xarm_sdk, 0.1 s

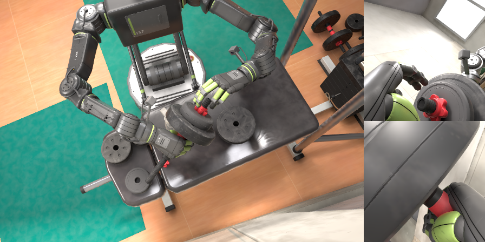R 650 41 307, 0 59 -81, 81 47 34, 0, tips 12 60 113, 21 40 69, 5 38 68, -9 33 66, -18 30 63. L 582 115 437, 44 -75 -50, -3 54 -84, 69, tips 15 -5 124, 23 -89 125, 7 -89 125, -10 -40 66, -21 -39 60. Base. Camera 901 38 1268, -33 -1 -95, 26 96 -10
right.set_servo_cartesian([649.6, 40.6, 307.5, 156.9, -28.8, 131.9])
right.set_gripper_position(0)
right.move_thumb(11.9, 59.5, 112.8)
right.move_index(20.8, 39.9, 68.6)
right.move_middle(5.2, 38.4, 68.3)
right.move_ring(-8.9, 32.5, 66.2)
right.move_little(-18.1, 29.8, 63.0)
left.set_servo_cartesian([581.8, 115.4, 436.8, -120.7, 12.6, -156.9])
left.set_gripper_position(610)
left.move_thumb(15.0, -4.9, 124.1)
left.move_index(23.5, -88.6, 125.3)
left.move_middle(6.5, -88.8, 125.5)
left.move_ring(-9.6, -40.4, 65.7)
left.move_little(-21.2, -39.1, 59.6)
base.move(0.0, 0.0, 0.0)

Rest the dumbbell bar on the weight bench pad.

right.set_servo_cartesian([648.4, 39.8, 315.0, 157.3, -29.7, 131.7])
right.move_thumb(11.6, 87.1, 91.8)
right.move_index(22.1, 40.4, 60.0)
right.move_middle(6.5, 39.5, 59.6)
right.move_ring(-9.3, 33.3, 62.1)
right.move_little(-15.1, 31.7, 57.5)
left.set_servo_cartesian([568.7, 140.8, 455.7, -120.8, 11.8, -155.9])
left.set_gripper_position(611)
left.move_thumb(14.9, -4.8, 124.1)
left.move_index(23.5, -88.9, 125.4)
left.move_middle(6.6, -88.8, 125.5)
left.move_ring(-9.6, -40.4, 64.9)
left.move_little(-21.2, -38.6, 60.0)
base.move(-0.2, 0.1, 0.0)
